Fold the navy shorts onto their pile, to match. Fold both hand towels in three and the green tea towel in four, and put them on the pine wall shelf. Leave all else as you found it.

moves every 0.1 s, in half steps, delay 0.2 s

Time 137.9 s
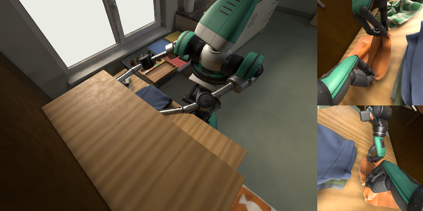C555 R427722388501600501554500416000t515536625i522551626m503551626r489544620l472548609e466673468 L451737361500600500599500513000t514462625i522451625m505451625r488453622l472451609e556669369

hold
L498508499
hold
hold
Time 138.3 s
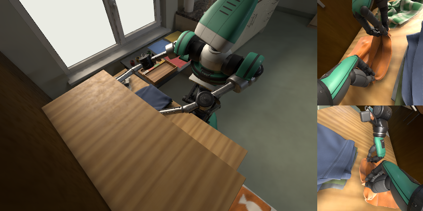C555 R427722388501600501554500416000t515536625i522551626m503551626r489544620l472548609e466673468 L450737361500600501599500513000t514462625i522451625m505451625r488453622l472451609e556669371

L500506500
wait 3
R498500499499502502500 L503502499
L503496499
R500500500500504500500 L503486499498502499500
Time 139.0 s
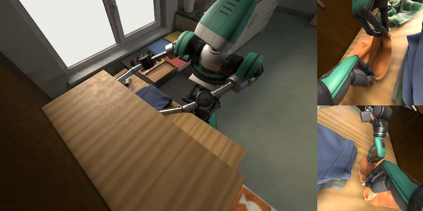C555 R427722388500600501553500415000t515536625i522551626m503551626r489544620l472548609e466673468 L450737361500600500599500513000t514462625i522451625m505451625r488453622l472451609e556669370

R500498500498504499500 L504476500
R502496501497506501500 L509470499
R504494501499508502500 L511466500500502500500
R504494500500510500500 L513466499
